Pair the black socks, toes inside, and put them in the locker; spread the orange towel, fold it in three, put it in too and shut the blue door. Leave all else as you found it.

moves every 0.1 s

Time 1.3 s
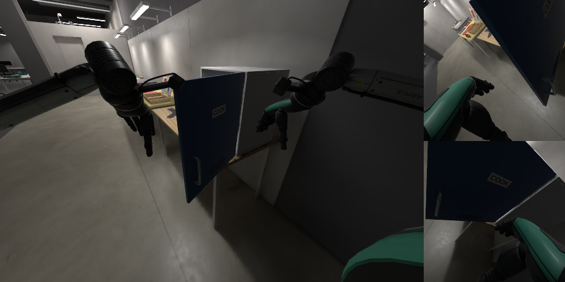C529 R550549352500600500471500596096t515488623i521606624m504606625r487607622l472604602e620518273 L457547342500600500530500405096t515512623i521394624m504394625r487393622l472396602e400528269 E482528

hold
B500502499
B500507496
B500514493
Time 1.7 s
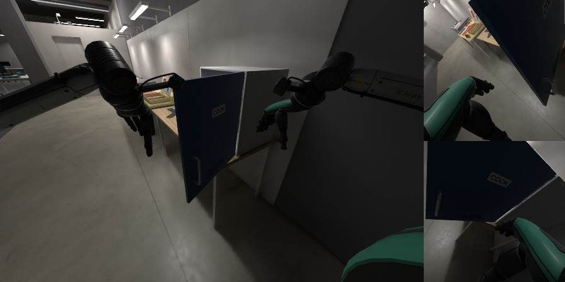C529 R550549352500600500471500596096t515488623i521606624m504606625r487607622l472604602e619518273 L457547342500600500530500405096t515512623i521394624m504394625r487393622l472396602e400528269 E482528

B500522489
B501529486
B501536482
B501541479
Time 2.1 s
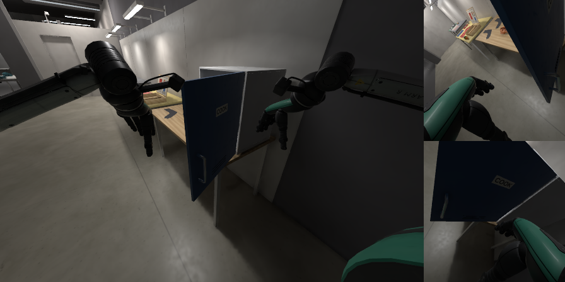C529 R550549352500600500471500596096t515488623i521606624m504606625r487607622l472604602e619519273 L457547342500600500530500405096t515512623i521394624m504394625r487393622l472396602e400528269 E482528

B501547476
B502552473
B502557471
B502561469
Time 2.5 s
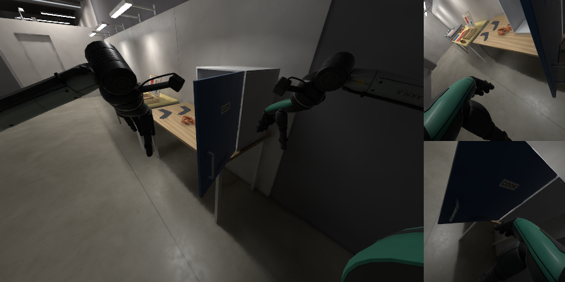C529 R550549352500600500471500596096t515488623i521606624m504606625r487607622l472604602e622518275 L457547342500600500530500405096t515512623i521394624m504394625r487393622l472396602e402528269 E482528

B502564468
B502565467
B502566467
B502566466
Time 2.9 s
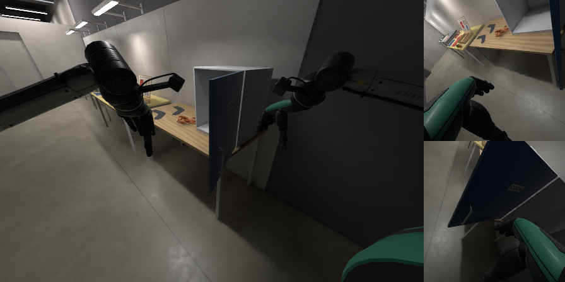C529 R550549352500600500471500596096t515488623i521606624m504606625r487607622l472604602e622519275 L457547342500600500530500405096t515512623i521394624m504394625r487393622l472396602e403528269 E482528

B503566466
B502565467
B502563469
B502559470
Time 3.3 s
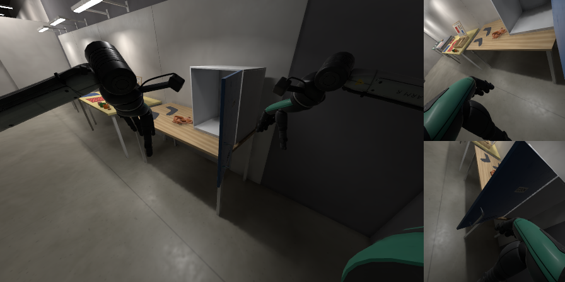C529 R550549352500600500471500596096t515488623i521606624m504606625r487607622l472604602e623519275 L457547342500600500530500405096t515512623i521394624m504394625r487393622l472396602e403528270 E482528

R501500500 B502555472
B501550474
L502500501 B501545477
B501539480
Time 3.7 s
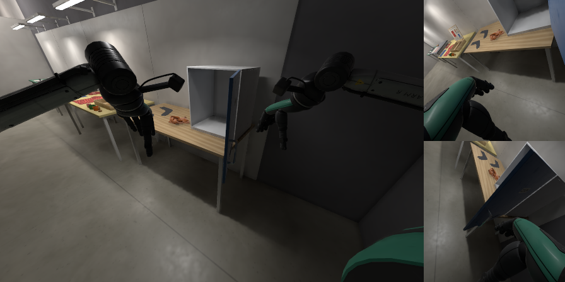C529 R550549352500600500471500596096t515488623i521606624m504606625r487607622l472604602e622519274 L457548342500600500530500405096t515512623i521394624m504394625r487393622l472396602e402528269 E482528

B501533484
B501526487
B500519490
B500511494
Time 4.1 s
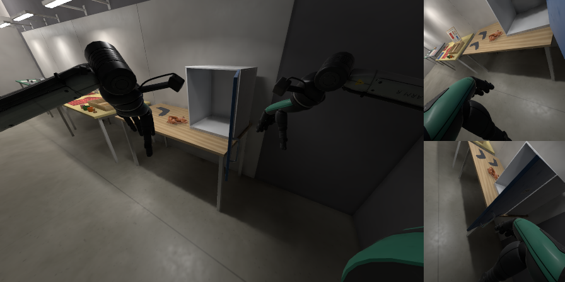C529 R550549352500600500471500596096t515488623i521606624m504606625r487607622l472604602e621518273 L457548342500600500530500405096t515512623i521394624m504394625r487393622l472396602e401528270 E482528

B500506498
B503512499
B506526498
B510540496
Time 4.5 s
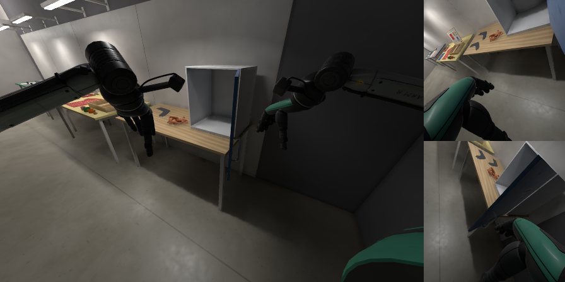C529 R550549352499600500471500596096t515488623i521606624m504606625r487607622l472604602e619518272 L457547342499600500530500405096t515512623i521394624m504394625r487393622l472396602e399528269 E482528

B511547496
B510545496
B508534497
B504518498
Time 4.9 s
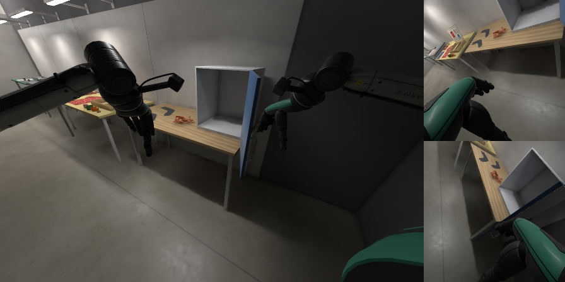C529 R551548352501600500470500596096t515488623i521606624m504606625r487607622l472604602e623518273 L457548342501600500530500405096t515512623i521394624m504394625r487393622l472396602e404528270 E482528

B504510495
B507513487
B513525476
B519537467
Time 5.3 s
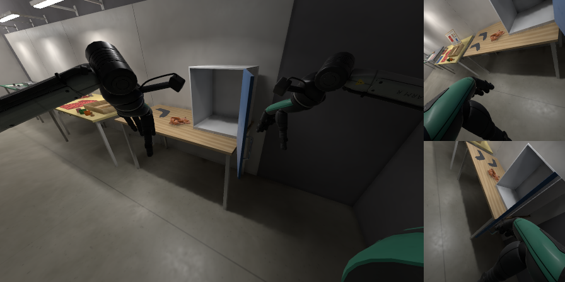C529 R550549352499600500471499596096t515488623i521606624m504606625r487607622l472604602e618519274 L457547342499600500530501405096t515512623i521394624m504394625r487393622l472396602e398528268 E482528

B525548458
B528554452
B530557448
B531556447
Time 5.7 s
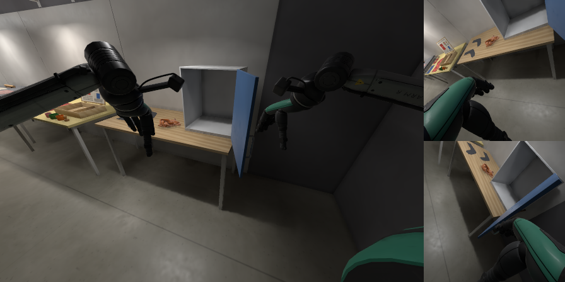C529 R550548352500600501470500596096t515488623i521606624m504606625r487607622l472604602e623519275 L457547342500600500530500405096t515512623i521394624m504394625r487393622l472396602e404528267 E482528

B531555448
B528551452
B524545459
B518536468
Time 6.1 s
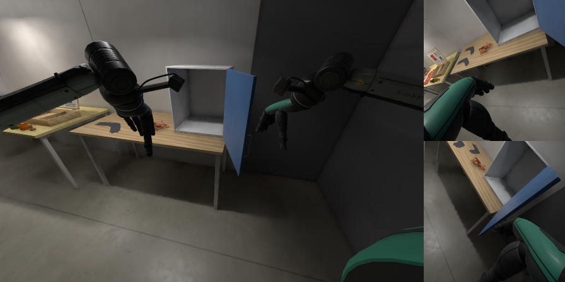C529 R550549352500600500471500596096t515488623i521606624m504606625r487607622l472604602e621519272 L457548342500600500530500405096t515512623i521394624m504394625r487393622l472396602e401528269 E482528

B512525478
B506512489
B502504497
B502502500
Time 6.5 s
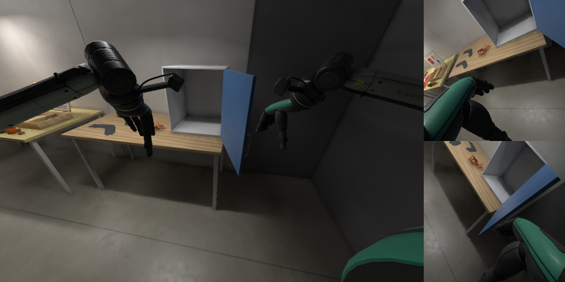C529 R550549352500600500471500596096t515488623i521606624m504606625r487607622l472604602e620518273 L457548342500600500530500405096t515512623i521394624m504394625r487393622l472396602e400528269 E482528

B505504499
B508507499
B511510499
B513512499
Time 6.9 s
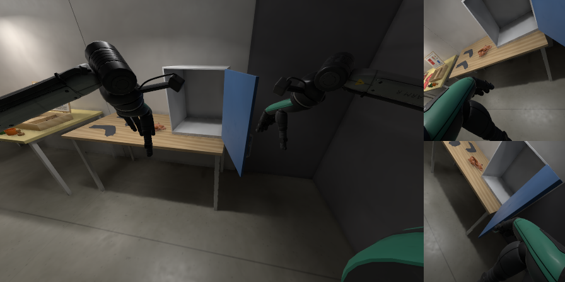C529 R550549352500600500471500596096t515488623i521606624m504606625r487607622l472604602e620519273 L457547342500600500530500405096t515512623i521394624m504394625r487393622l472396602e400528270 E482528

B515514499
B517516498
B520518497
B523521497
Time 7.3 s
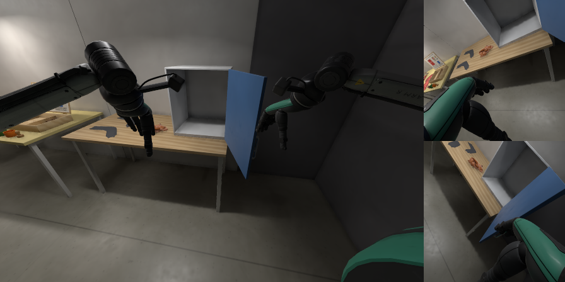C529 R550549352500600500471500596096t515488623i521606624m504606625r487607622l472604602e620519272 L457547342500600500530500405096t515512623i521394624m504394625r487393622l472396602e401528269 E482528

B525523497
B527525497
B529527497
B531529496
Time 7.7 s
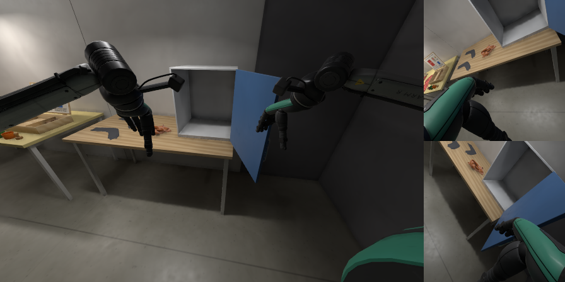C529 R550549352500600500471500596096t515488623i521606624m504606625r487607622l472604602e621519272 L457547342500600500530500405096t515512623i521394624m504394625r487393622l472396602e402528268 E482528

B533530495
B534531496
B536533496
B538535495
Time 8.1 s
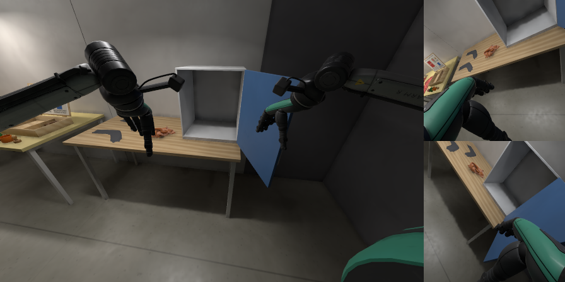C529 R550549352500600500471500596096t515488623i521606624m504606625r487607622l472604602e622519272 L457547342500600500530500405096t515512623i521394624m504394625r487393622l472396602e402528268 E482528

B540537495
B540538495
B542538495
B543539494
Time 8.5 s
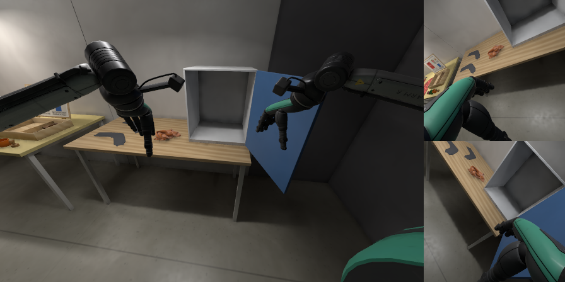C529 R550549352500600500471500596096t515488623i521606624m504606625r487607622l472604602e622519272 L457547342500600500530500405096t515512623i521394624m504394625r487393622l472396602e403528268 E482528

B544540494
B544541494
B546542495
B546543495
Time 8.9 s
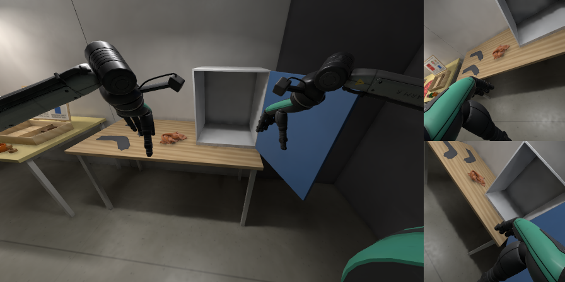C529 R550549352500600500471500596096t515488623i521606624m504606625r487607622l472604602e622518271 L457547342500600500530500405096t515512623i521394624m504394625r487393622l472396602e403528268 E482528

B547543494
B547543494
B547543494
B546543494
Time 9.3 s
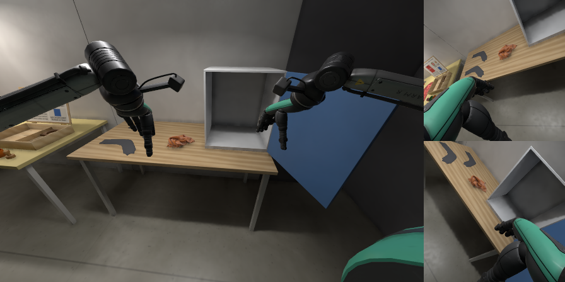C529 R550549352500600500471500596096t515488623i521606624m504606625r487607622l472604602e623518271 L457548342500600500530500405096t515512623i521394624m504394625r487393622l472396602e403528267 E482528

B547543494
B547543494
B546542494
B545542495
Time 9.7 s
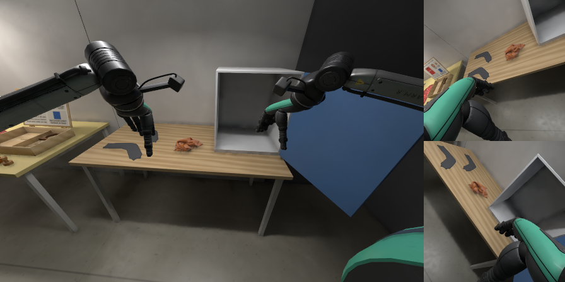C529 R550549352500600500471500596096t515488623i521606624m504606625r487607622l472604602e620518273 L457548342500600500530500405096t515512623i521394624m504394625r487393622l472396602e401528269 E482528

B545541495
B544540494
B543539494
B542539495
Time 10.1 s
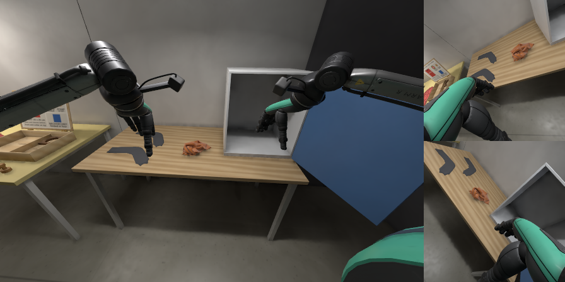C529 R550549352500600500471500596096t515488623i521606624m504606625r487607622l472604602e620518273 L457548342500600500530500405096t515512623i521394624m504394625r487393622l472396602e400528269 E482528

B540538495
B539536495
B538534495
B536533496
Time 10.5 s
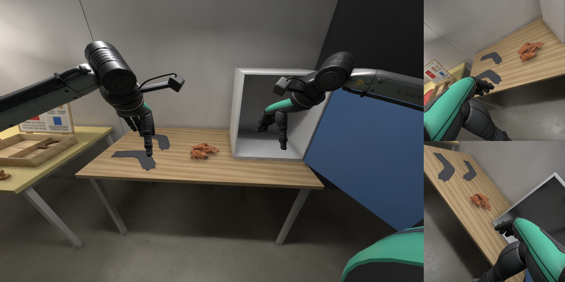C529 R550549352500600500471500596096t515488623i521606624m504606625r487607622l472604602e622518272 L457548342500600500530500405096t515512623i521394624m504394625r487393622l472396602e403528268 E482528

B534532496
B533530496
B531529496
B529527496
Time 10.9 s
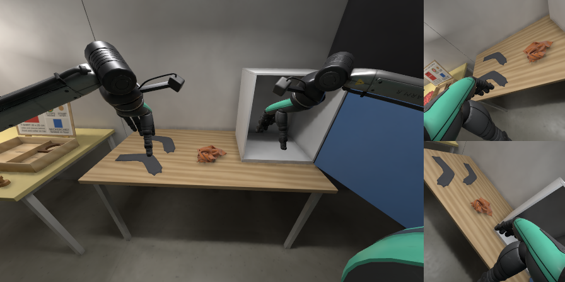C529 R550549352500600500471500596096t515488623i521606624m504606625r487607622l472604602e622518272 L457548342500600500530500405096t515512623i521394624m504394625r487393622l472396602e402528268 E482528

B527525497
B525522497
B522521497
B520519497
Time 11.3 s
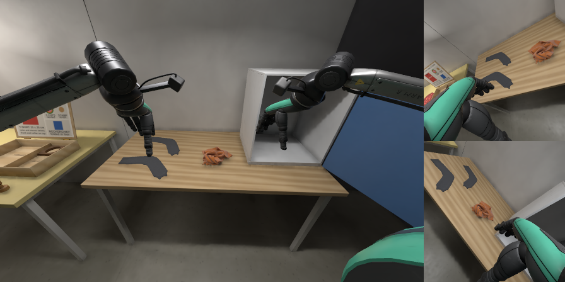C529 R550549352500600500471500596096t515488623i521606624m504606625r487607622l472604602e620518272 L457548342500600500530500405096t515512623i521394624m504394625r487393622l472396602e401528269 E482528

B517516498
B515514498
B513512499
B511510499
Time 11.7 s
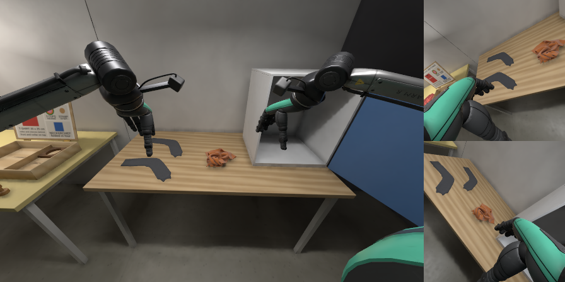C529 R550549352500600500471500596096t515488623i521606624m504606625r487607622l472604602e621518272 L457548342500600500530500405096t515512623i521394624m504394625r487393622l472396602e401528269 E482528

B508507499
B505505499
hold
hold
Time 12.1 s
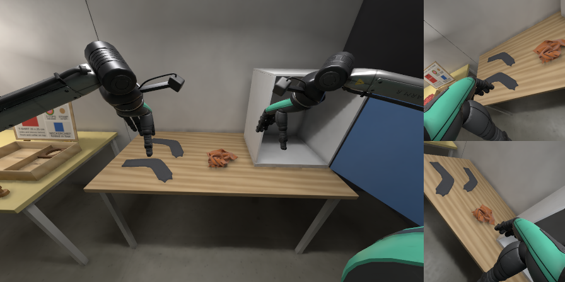C529 R550549352500600500471500596096t515488623i521606624m504606625r487607622l472604602e620518272 L457548342500600500530500405096t515512623i521394624m504394625r487393622l472396602e401528269 E482528

hold
hold
hold
hold
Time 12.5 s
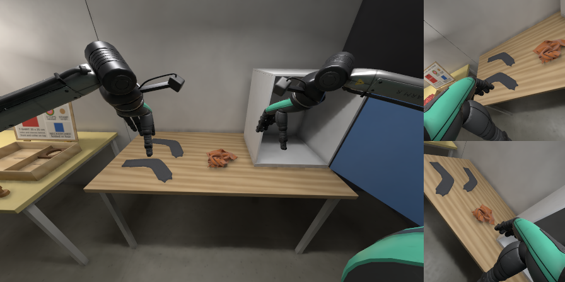C529 R550549352500600500471500596096t515488623i521606624m504606625r487607622l472604602e620518273 L457548342500600500530500405096t515512623i521394624m504394625r487393622l472396602e400528269 E482528

hold
hold
hold
E509505
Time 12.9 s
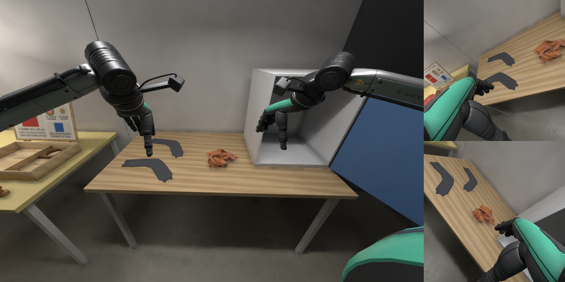C529 R550549352500600500471500596096t515488623i521606624m504606625r487607622l472604602e620518273 L457547342500600500530500405096t515512623i521394624m504394625r487393622l472396602e400528270 E482528

E529516
E549527
E554530
E540522
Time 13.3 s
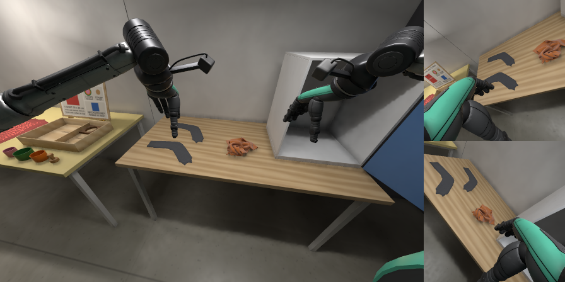C535 R571547342500600500488500599096t515488623i521606624m504606625r487607622l472604602e626517252 L478546349500600500513500401096t515512623i521394624m504394625r487393622l472396602e409526287 E492534

hold
hold
hold
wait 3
R500500500 L500500500
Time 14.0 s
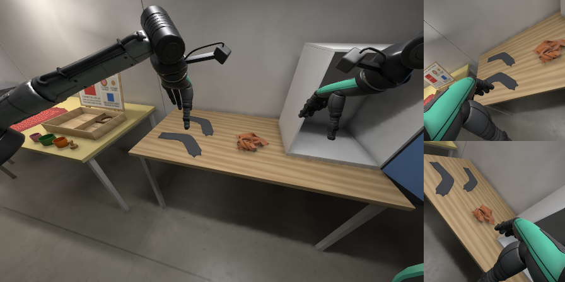C537 R576546339500600500493500600096t515488623i521606624m504606625r487607622l472604602e626516246 L484545350500600500508500400096t515512623i521394624m504394625r487393622l472396602e412526292 E495535

R500504500e500503500 L500504500e502510502
R500510500e500508500 L500510500e503522505
R500516500e500517501 L500517500e504531506
R500522501e500524502 L500522501e504535507
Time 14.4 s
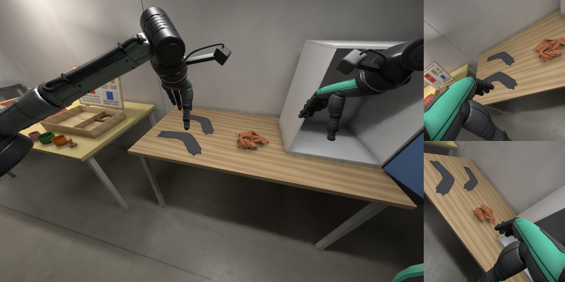C537 R576547338500600500493500600096t515488623i521606624m504606625r487607622l472604602e627516246 L484546350500600500508500400096t515512623i521394624m504394625r487393622l472396602e413530293 E495535

R500526501e501530504 L500526501e504539507
R500526501499500500500e501531504 L501526501499500500500e504537507
R500523500e501530504 L501524500e503534507
R500523499e501529503 L500523500e503532507
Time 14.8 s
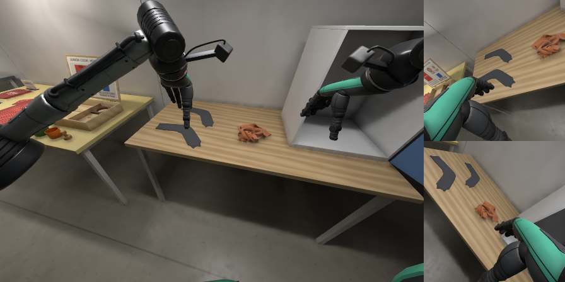C538 R577548336500600500493500600096t515488623i521606624m504606625r487607622l472604602e627520245 L484547347500600499508499400096t515512623i521394624m504394625r487393622l472396602e415536293 E495535

R500522500e501526502 L500522500e502531506
R500520500e500520501 L500520500e502528506
R500519500e499517500 L500519500e502527506
R499520500e499515498 L500520500e502528507
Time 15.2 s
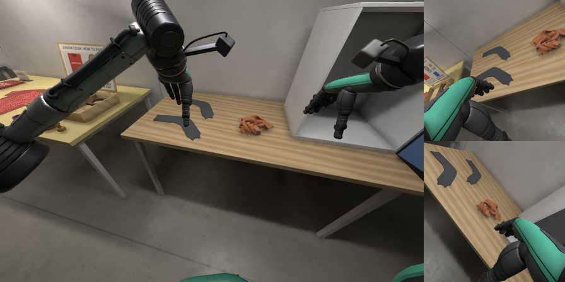C541 R577547333500600499493501600096t515488623i521606624m504606625r487607622l472604602e628518241 L484546344500600499508499400096t515512623i521394624m504394625r487393622l472396602e416538292 E495535

R499521500e498514498 L500521500e503530508
R500521500e498515497 L500521500e503531508
R500521500e498515496 L500521500e504531508
R500520499e498514497 L500520499e504530508
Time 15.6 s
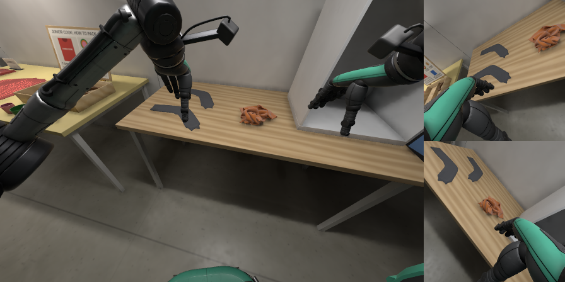C543 R577545328500600500493500600096t515488623i521606624m504606625r487607622l472604602e627513236 L485544340500600500508500400096t515512623i521394624m504394625r487393622l472396602e417540291 E495535

R500520499e497514497 L500520499e503529508
R500520499e497515496 L500520499e502527508
R500520499e497516496 L500520499e499523508
R500516499e497516496 L500515499e497516509
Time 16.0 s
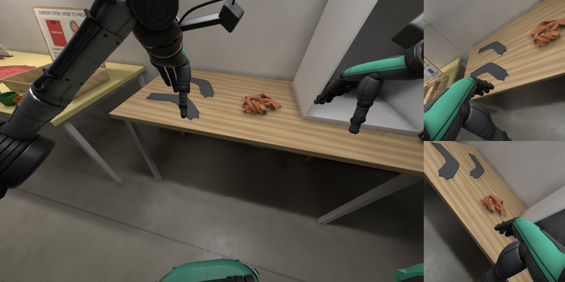C545 R577544324500600500493500600096t515488623i521606624m504606625r487607622l472604602e626510230 L485543336500600500508499400096t515512623i521394624m504394625r487393622l472396602e418542290 E495535

R500510499e497516498 L500509499e498511509
R501503499501500500500e498510498 L500503499501500500500e499505505
L500499499
R500499498
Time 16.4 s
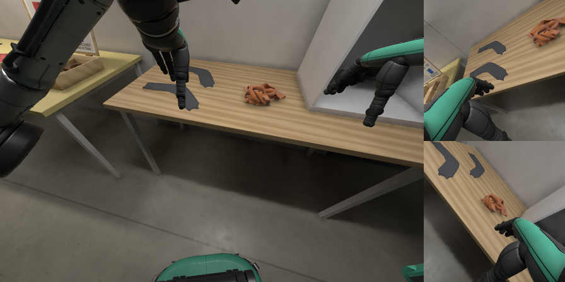C547 R578538320500600501493499600096t515488623i521606624m504606625r487607622l472604602e626506225 L485537331500600501508501400096t515512623i521394624m504394625r487393622l472396602e418536289 E495535

hold
hold
hold
hold
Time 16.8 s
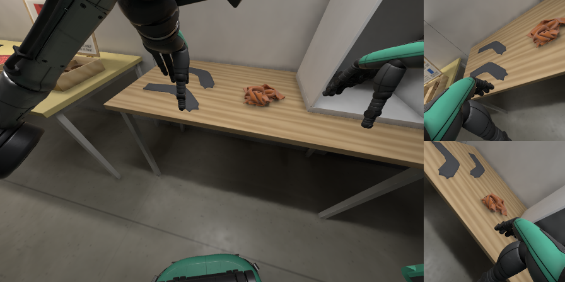C547 R578539320500600500493500600096t515488623i521606624m504606625r487607622l472604602e626507226 L485538332500600501508501400096t515512623i521394624m504394625r487393622l472396602e418536289 E495535

R497501499499500502500
R493502498498500504500
R490504497497500507500
R486505495495500509500e500500501
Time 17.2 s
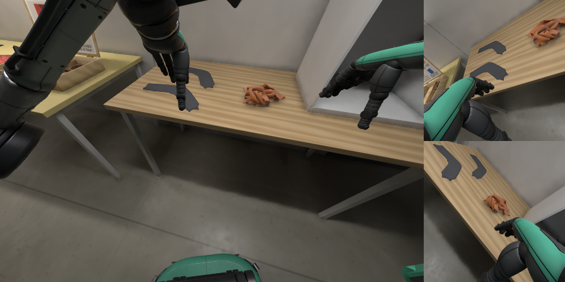C547 R575540320495600498493502600096t515488623i521606624m504606625r487607622l472604602e626508226 L485538332500600501508500400096t515512623i521394624m504394625r487393622l472396602e418537289 E495535

R482505493494500512500e500500501
R478505492493500515500e500501502
R474505491492501518500e501503503
R471503490490501520500e501503504
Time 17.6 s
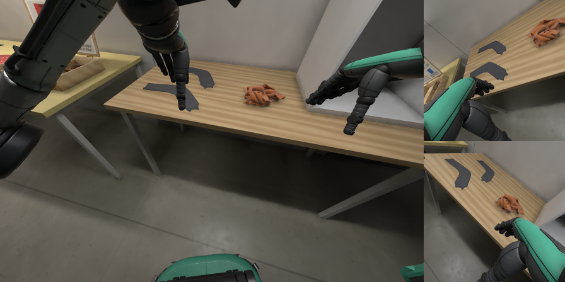C547 R566542316475596489492509599096t515488623i521606624m504606625r487607622l472604602e626508227 L485538332500600500508500400096t515512623i521394624m504394625r487393622l472396602e418537289 E495535

R469500489488502522500e501503504
R468498488486503524500e501504504 L500500500
R466494487485504526500e501504504
R466489488483504528500e502505504
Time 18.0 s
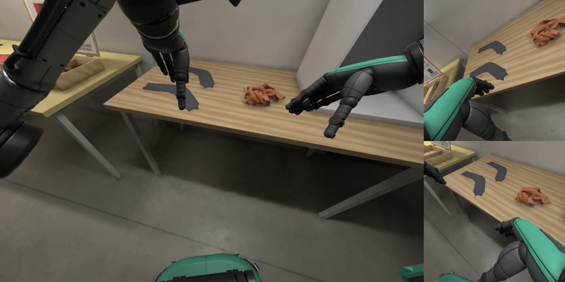C547 R551541311444579474490524596096t515488623i521606624m504606625r487607622l472604602e627509229 L485538332500600500508500400096t515512623i521394624m504394625r487393622l472396602e418536289 E495535

R467484489481505529500e501504506
R468480491479507531500e501506505
R471475494476508532500e501506506
R475472498474509533500e502507505
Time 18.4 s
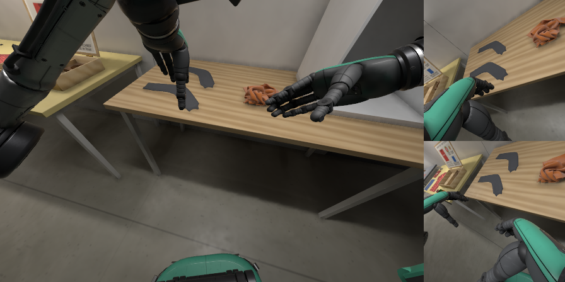C547 R538533307418545465485542589096t515488623i521606624m504606625r487607622l472604602e627511231 L485538332500600500508500400096t515512623i521394624m504394625r487393622l472396602e418536289 E495535

R480469503472510533500e501506506
R485467508469511534500e501505505
R491468514466511534500e501506506
R498470520464512534500e501507506
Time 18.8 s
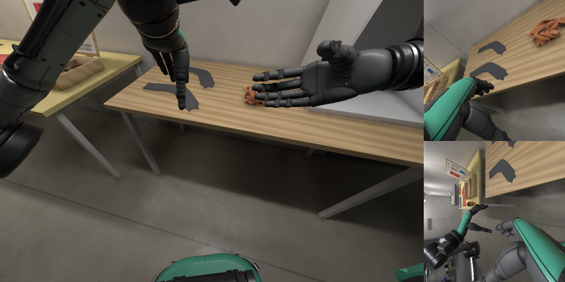C547 R529515310406479474467567566096t515488623i521606624m504606625r487607622l472604602e628513233 L485538332500600500508500400096t515512623i521394624m504394625r487393622l472396602e418536289 E495535

R504475526462512533500e501508506
R509480531461512533500e501508506
R514490536458512533500e501509506
R518497539456511533500e501509506
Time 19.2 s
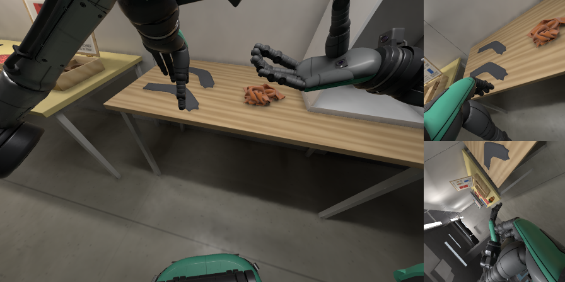C547 R534506324427434515441573534096t515488623i521606624m504606625r487607622l472604602e628517236 L485538332500600500508500400096t515512623i521394624m504394625r487393622l472396602e418536289 E495535

R520507540455511532500e500508507
R521517541452510532500
R520528540448510532500
R517538537443509534500
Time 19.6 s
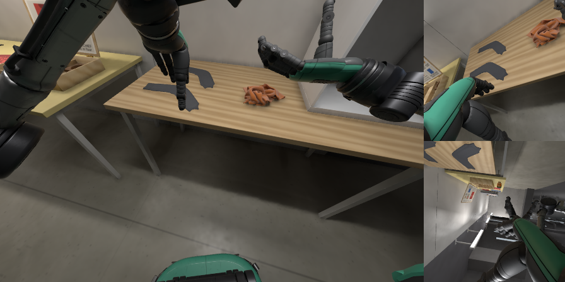C547 R544512343466437570413550502096t515488623i521606624m504606625r487607622l472604602e629521239 L485538332500600500508500400096t515512623i521394624m504394625r487393622l472396602e418536289 E495535

R510548530436508535500
R501550519435506533500
R494543506441505528500
R492534496448506523500
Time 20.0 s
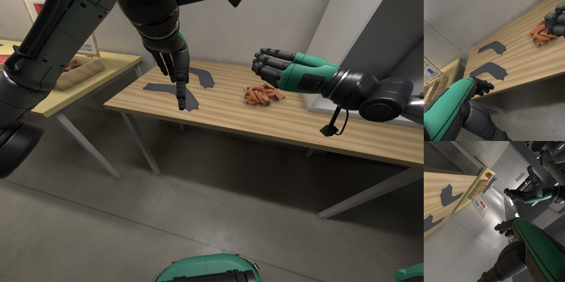C547 R546534353490507599401498490096t515488623i521606624m504606625r487607622l472604602e628527243 L485538332500600500508500400096t515512623i521394624m504394625r487393622l472396602e418536289 E495535

R494526491455508519500
R496520489460510516500
R499515488464511513500
R501511488467513512500
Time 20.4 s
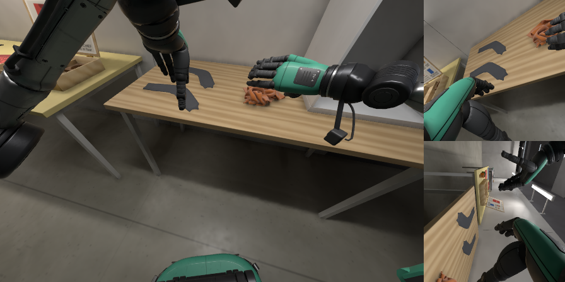C547 R545546348494559580405473513096t515488623i521606624m504606625r487607622l472604602e628531247 L485538332500600500508500400096t515512623i521394624m504394625r487393622l472396602e418536289 E495535

R503509488470515511500
R504507488473517510500
R505504488475518508500e498502508
R506503489477518507500e498501508
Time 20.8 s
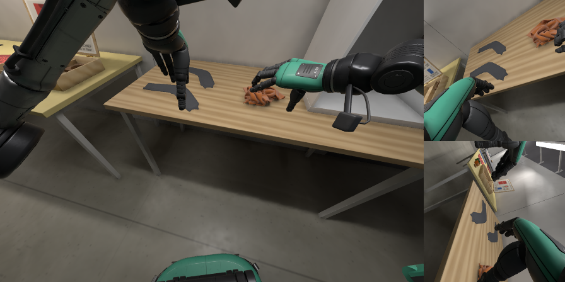C547 R547550342498585552416470546096t515488623i521606624m504606625r487607622l472604602e627533250 L485538332500600500508500400096t515512623i521394624m504394625r487393622l472396602e418536289 E495535

R507501490480518507500e498502507
R506501490482518507500
R506499491485518506500
R506498492487517505500
